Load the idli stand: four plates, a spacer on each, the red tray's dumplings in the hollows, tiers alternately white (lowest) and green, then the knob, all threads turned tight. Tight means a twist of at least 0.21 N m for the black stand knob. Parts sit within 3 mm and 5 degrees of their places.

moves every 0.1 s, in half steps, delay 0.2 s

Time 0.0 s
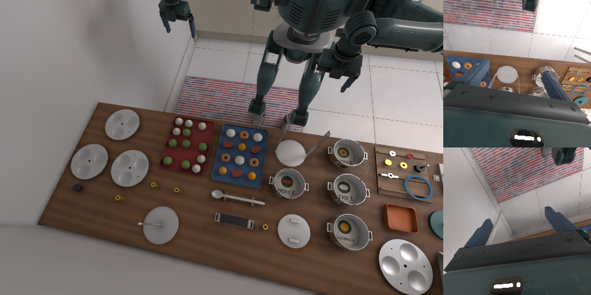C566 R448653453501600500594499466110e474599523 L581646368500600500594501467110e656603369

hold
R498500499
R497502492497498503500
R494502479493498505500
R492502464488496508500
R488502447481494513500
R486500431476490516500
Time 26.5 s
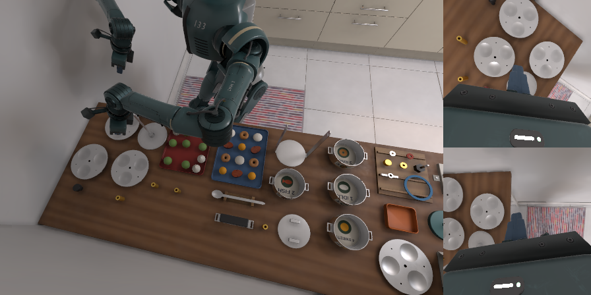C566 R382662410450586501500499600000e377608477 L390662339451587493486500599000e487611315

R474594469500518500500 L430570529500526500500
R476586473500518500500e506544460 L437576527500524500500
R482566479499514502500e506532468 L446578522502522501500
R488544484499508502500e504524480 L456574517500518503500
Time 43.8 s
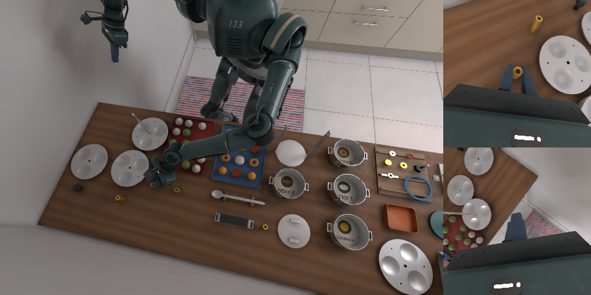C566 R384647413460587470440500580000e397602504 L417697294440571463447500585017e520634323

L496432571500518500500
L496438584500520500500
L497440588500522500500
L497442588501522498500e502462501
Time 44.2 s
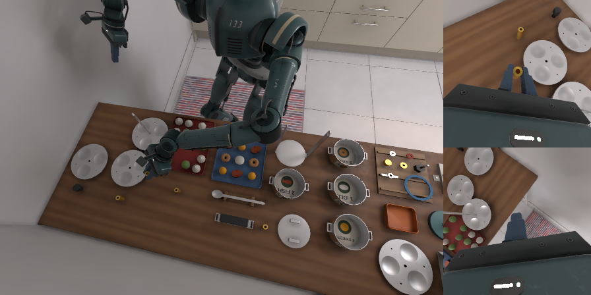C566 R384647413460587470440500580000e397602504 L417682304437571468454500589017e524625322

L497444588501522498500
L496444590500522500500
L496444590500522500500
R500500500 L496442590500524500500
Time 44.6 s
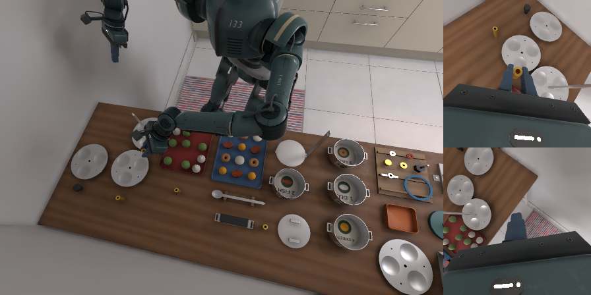C566 R384647413460587470440500580000e397602504 L416669322433571478469500595017e526618321

L497442588500524500500
L498446584500522500500
L498450578500518500500e484468512
L497462558500514500500e488472511
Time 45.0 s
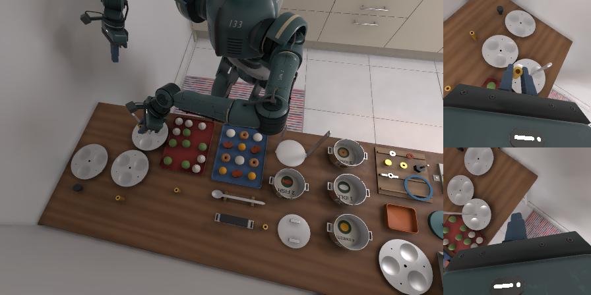C566 R384647413460587470440500580000e397602504 L415657341430571489485500599017e524612323

L498476538500510500500
L500488518
L500494506500502500500
hold
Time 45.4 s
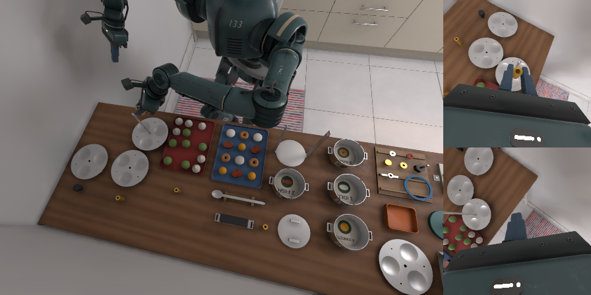C566 R384647413460587470440500580000e397602504 L415648354430571497496500600017e522607325

hold
hold
hold
L482502500
L464504498
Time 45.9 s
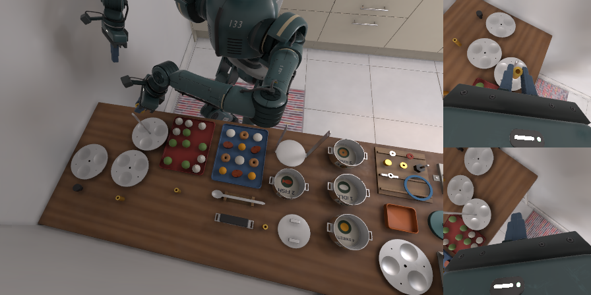C566 R384647413460587470440500580000e397602504 L415648355430571498497500600017e522606325

L452506500
L452510497
L467514498
L487516499
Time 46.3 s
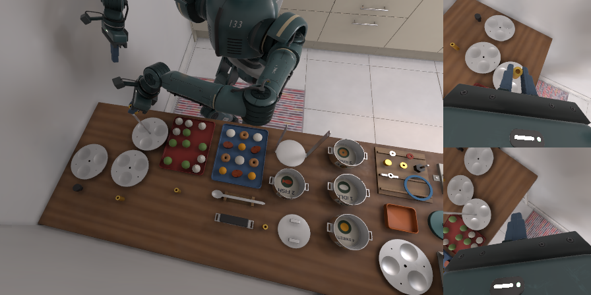C566 R384647413460587470440500580000e397602504 L407649355430571498497500600017e516607327

L497512500
hold
hold
hold
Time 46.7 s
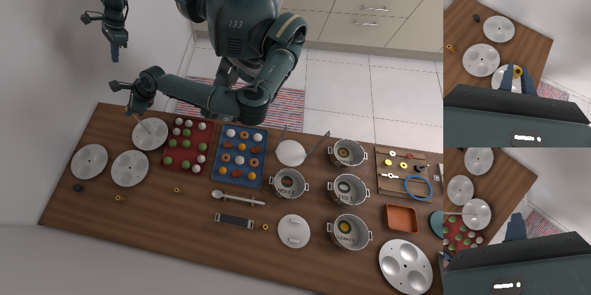C566 R384647413460587470440500580000e397602504 L404652354430571497497500600017e513609328

L501502498
L501506498
L500510500
L500510500
L500508500
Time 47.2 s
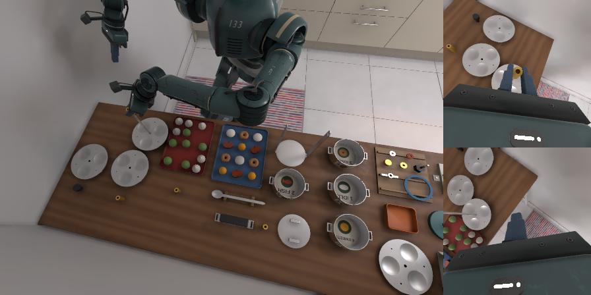C566 R384647413460587470440500580000e397602504 L404652354430571497497500600017e513610328

L500506500
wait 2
L504506498
L505506497
L505506497
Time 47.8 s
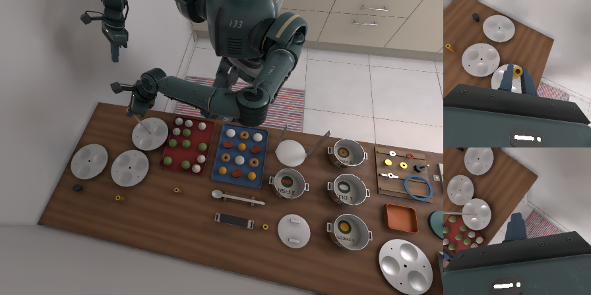C566 R384647413460587470440500580000e397602504 L404653354429571497497500600017e513610328

hold
L498506499
L495506503
L495506503
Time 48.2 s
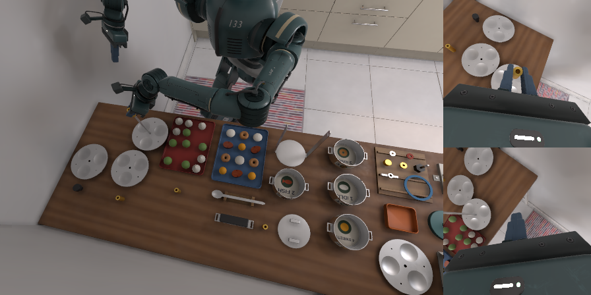C566 R384647413460587470440500580000e397602504 L405653354429570498497500600017e513610328

hold
L500500500
L503498497
hold
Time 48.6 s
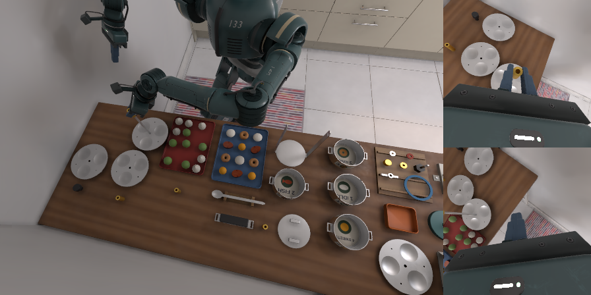C566 R384647413460587470440500580000e397602504 L404654355430571497497500600017e512611328

hold
hold
L500514500
L500530500
L500550500
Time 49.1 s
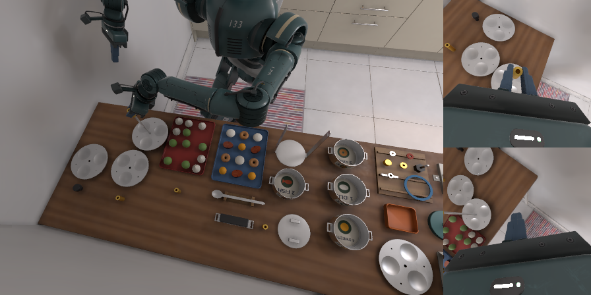C566 R384647413460587470440500580000e397602504 L404654354430571498497500600017e513611328

L500564500e497524497
L498578499
L500586497
L500592497
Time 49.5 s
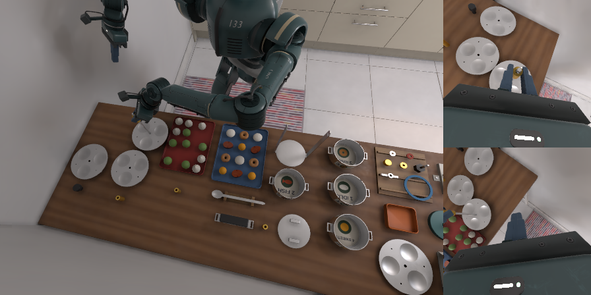C566 R384647413460587470440500580000e397602504 L404666354430571497497500600017e512615328

L500590497
L498576499
L498562499e493532505
L500544497
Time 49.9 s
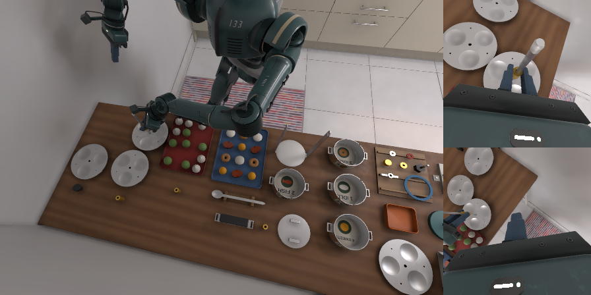C566 R384647413460587470440500580000e397602504 L405684355430571498497500600017e510625328

L500534497500500500519
L500518497
hold
hold
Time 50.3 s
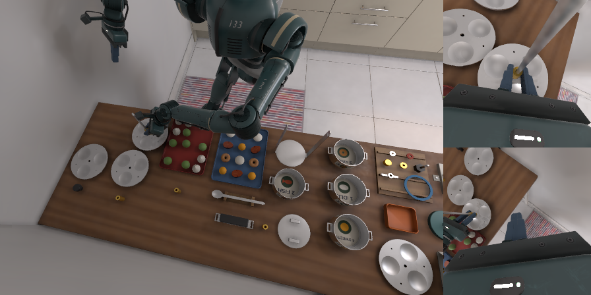C566 R384647413460587470440500580000e397602504 L405693355430571498497500600017e509631328

hold
hold
hold
hold
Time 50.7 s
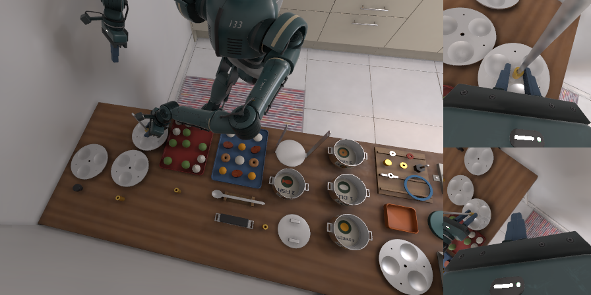C566 R384647413460587470440500580000e397602504 L405694354430571498497500600032e509632328

L502498501
L514488502
L531474501
L551452502
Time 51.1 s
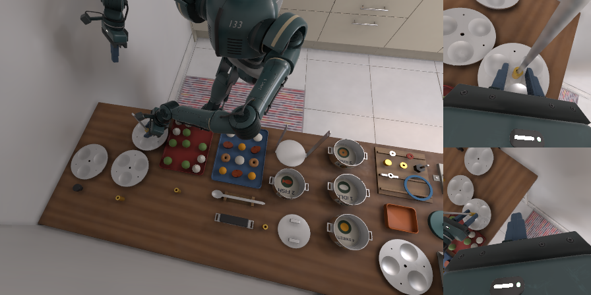C566 R384647413460587470440500580000e397602504 L405693354430571498497500600036e509632328

L566442507501498498506
L575462526502488489500e533464486
L584494547503476476500e504468498
L582522558504472471500
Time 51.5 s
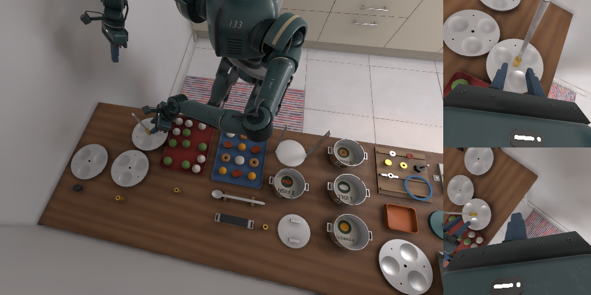C566 R384647413460587470440500580000e397602504 L416684355430572497495500600042e518627324

L577532557504472471500
L560530544504476477500
L539518531503484484500
L520510517502492491500
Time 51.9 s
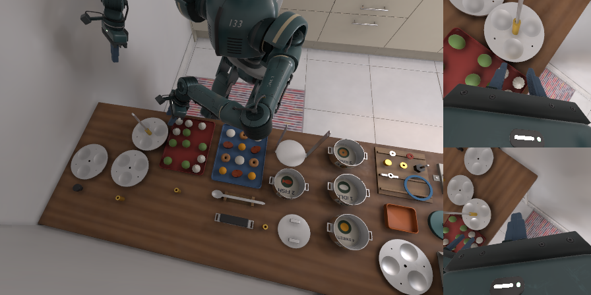C566 R384647413460587470440500580000e397602504 L433687366447584487476500597042e517624324

L508504507
hold
hold
L497514503
L498526506501500498500
